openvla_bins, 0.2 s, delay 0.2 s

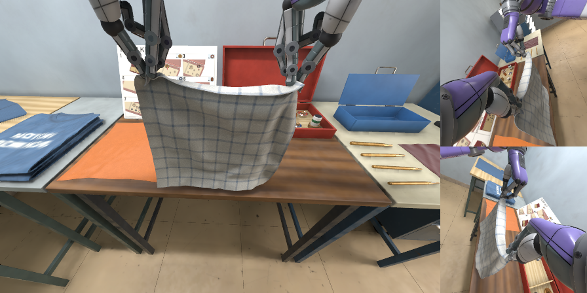R 111 -105 216, -1 75 67, -84 -36 40, 0, tips 14 41 125, 24 49 125, 7 49 125, -10 43 56. L -104 -116 214, 0 75 67, -89 30 -34, 0, tips 15 -41 125, 25 -48 125, 5 -50 125, -10 -43 55. Base. Head 3 41. Camera 1152, 0 -75 -66

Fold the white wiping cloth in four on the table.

130 124 120 128 126 127 0 128 128 128 128 128 128 128 128 128 128 128 128 129 125 121 128 129 129 0 128 128 128 128 128 128 128 128 128 128 128 128 128 128 128 128 128
